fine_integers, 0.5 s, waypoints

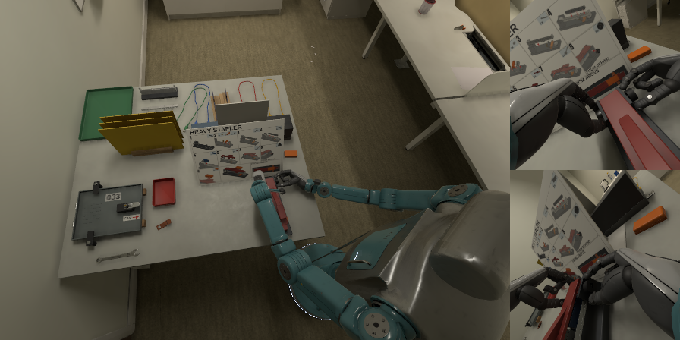R 567 -17 904, 47 88 0, 85 -45 -26, 8, tips 1 30 125, 30 62 125, 6 45 69. L 606 54 911, -8 -14 -99, -88 47 0, 8, tips 17 -30 124, 17 -63 125, 7 -45 63. Base. Camera 362 402 1966, 27 -32 -91, -69 -72 5
56696,-1700,90401,-16110,-6996,-13686,845,59,2985,12468,3037,6183,12548,649,4477,6879,60559,5417,91062,15367,-25728,1225,836,1676,-3040,12380,1669,-6278,12532,687,-4473,6273,0,0,0

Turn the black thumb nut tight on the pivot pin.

56689,-1705,90420,-16103,-6999,-13686,3,1211,4217,12355,2345,4953,12231,647,4471,6883,60540,5352,91083,15363,-25726,1233,0,1947,-5476,11479,1956,-3935,11600,683,-4428,6297,-1,18,-1
